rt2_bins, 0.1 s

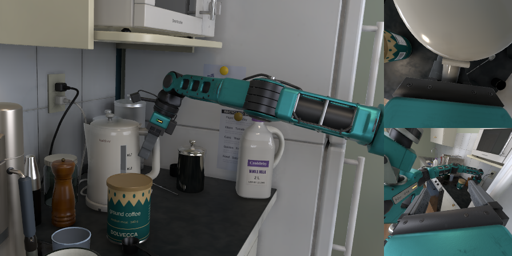R 314 -97 440, -25 97 -7, 90 26 36, 94. L 558 625 154, 15 35 -92, 92 -40 0, 26. Camera -477 933 443, 90 -39 -20, -39 -92 6

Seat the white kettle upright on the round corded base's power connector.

0 128 128 128 128 128 128 0 128 128 128 128 128 128 145
